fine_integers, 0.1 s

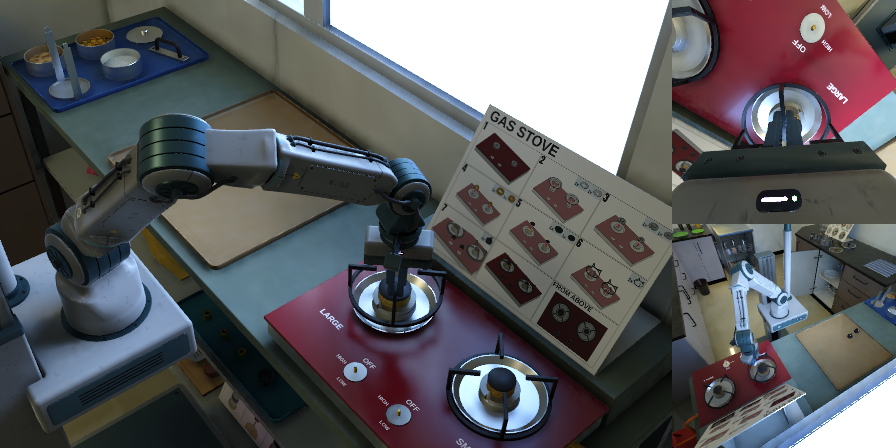R 452 -359 161, 0 0 -100, -72 70 0, 5. Base. Camera -189 -1023 1114, 46 60 -66, 79 -61 0
45218,-35938,16115,12185,-28939,-21,542,0,0,0

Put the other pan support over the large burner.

45199,-35810,15804,12199,-28979,-46,42,1,-2,-1
